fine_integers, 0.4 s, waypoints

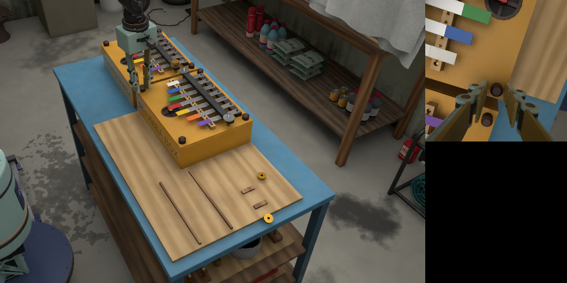R 670 27 149, 0 0 -100, -99 -17 0, 35. Base. Camera 206 -1215 1072, 39 62 -68, 86 -51 3
67028,2736,14905,-23993,20253,28,3477,0,0,0

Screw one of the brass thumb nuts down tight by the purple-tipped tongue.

67162,2377,16232,-24132,20100,46,3482,-4,13,-2
